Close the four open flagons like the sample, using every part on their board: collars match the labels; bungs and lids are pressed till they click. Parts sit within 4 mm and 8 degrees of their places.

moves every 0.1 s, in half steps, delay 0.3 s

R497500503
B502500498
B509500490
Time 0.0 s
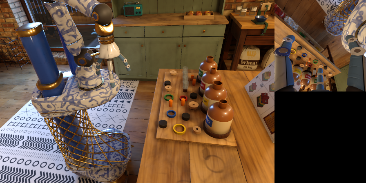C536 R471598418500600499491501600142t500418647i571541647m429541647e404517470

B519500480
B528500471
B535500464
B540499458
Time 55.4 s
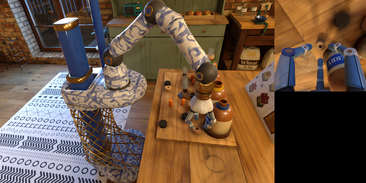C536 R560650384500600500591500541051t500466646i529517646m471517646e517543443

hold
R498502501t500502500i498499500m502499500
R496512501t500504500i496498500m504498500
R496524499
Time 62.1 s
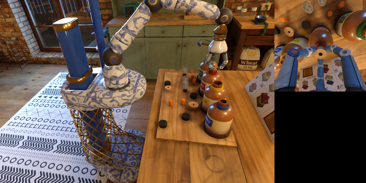C536 R599620457499600497591502541027t500479644i519510645m482511644e518537479

R498512501t500501500i499500500m501500500
R496508501t500499500i500501500m500501500
R496504501t500499500i501501500m499501500
R496498501t500499500i501501500m499500500
R496492501500502500500t500498500i501501500m499501500
R496478501500506500500t500490500i508505500m491505500e525524500
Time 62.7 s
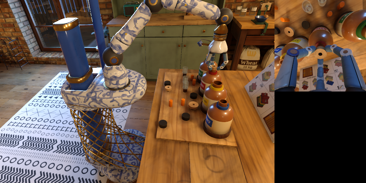C536 R599620457498600496591503541031t500477645i521512645m480513645e518537479

R493466498501510497500t500485501i510506501m488506501e521518500
R481460487501512497500t500489501m490505501
R465464469502514499500t500495501
R446482448500514500500i503502501
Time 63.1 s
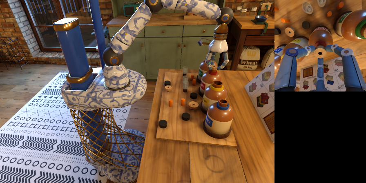C536 R599617457498600497592503538041t500471645i525514645m476515645e517536480

R431500434500514500500
R423512428502516499500i501501500
R422520426502516499500
R427534429500516500500
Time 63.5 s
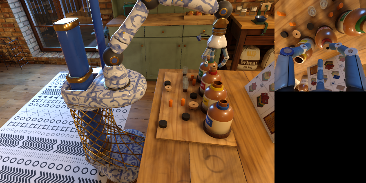C536 R591611449499600498596502529058t500463646i532518647m468519646e510530477

R433546435500516500500
R443560447500516500500
R456572460500514500500
R471586476500514500500
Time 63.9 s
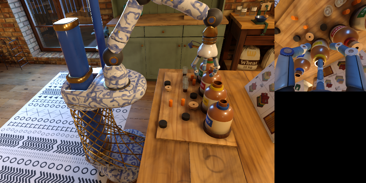C536 R576617434500600499598500517058t500463646i532519647m468519646e503526471

R483596486500512500500e567544493
R492596494500508500500e572550494
R496588499499504498500e567550491
R496564501
